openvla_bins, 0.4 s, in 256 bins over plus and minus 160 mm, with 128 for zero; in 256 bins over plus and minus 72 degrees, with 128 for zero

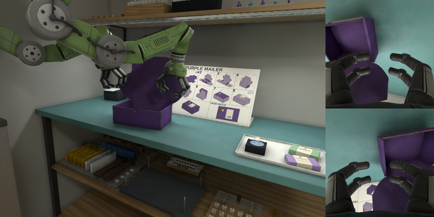R 36 -60 905, -14 90 42, -88 -31 36, 40, tips 19 -28 130, 18 28 130, -18 28 131, -18 -28 131. L -237 -104 1040, 19 95 26, -87 4 49, 40, tips 18 28 131, 18 -27 130, -18 -28 130, -18 28 131. Base. Camera 320, 3 -97 -25

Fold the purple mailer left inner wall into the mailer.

115 163 159 124 112 140 81 128 128 128 128 128 128 128 128 128 128 128 128 154 175 116 114 119 119 80 128 128 128 128 128 128 128 128 128 128 128 128 128 128 128
